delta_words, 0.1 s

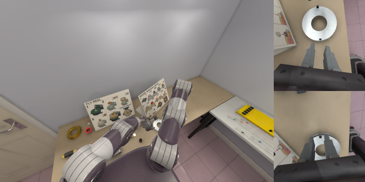R 286 819 453, 0 100 1, 44 0 -90, 28. L 132 805 379, 44 87 24, 20 17 -96, 26. Base. Camera 889, 0 69 72, 100 0 0

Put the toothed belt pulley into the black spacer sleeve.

R right 0 L right 28 down 7 away 5 tipnear 5 ccw 10 tipright 9 B500500500
